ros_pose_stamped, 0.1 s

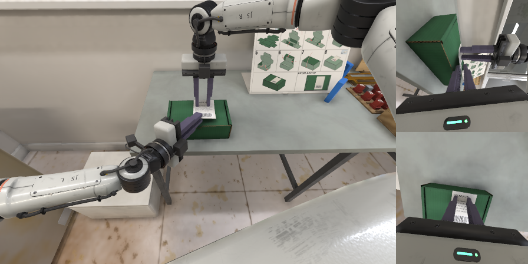R 569 -200 86, 0 0 -100, -32 -95 0, 29. L 487 -151 95, 61 -77 -19, 21 -7 97, 10. Base. Head -20 50. Camera 142 -26 464, 60 -22 -77, -34 -94 0
right_pose: {position: {x: 0.5686, y: -0.2002, z: 0.0859}, orientation: {x: 0.987, y: -0.163, z: 0.002, w: 0.001}}
right_gripper: {position: 0.0291}
left_pose: {position: {x: 0.4875, y: -0.1508, z: 0.0949}, orientation: {x: 0.710, y: 0.299, z: 0.172, w: 0.614}}
left_gripper: {position: 0.0103}
base: {forward: 0.0000, left: 0.0000, turn_left: 0.000}
head: {pan: -0.350, tilt: 0.872}

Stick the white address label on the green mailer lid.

right_pose: {position: {x: 0.5687, y: -0.2004, z: 0.0815}, orientation: {x: 0.987, y: -0.162, z: 0.001, w: 0.000}}
left_pose: {position: {x: 0.4643, y: -0.1424, z: 0.0971}, orientation: {x: 0.731, y: 0.334, z: 0.132, w: 0.581}}
head: {pan: -0.349, tilt: 0.872}
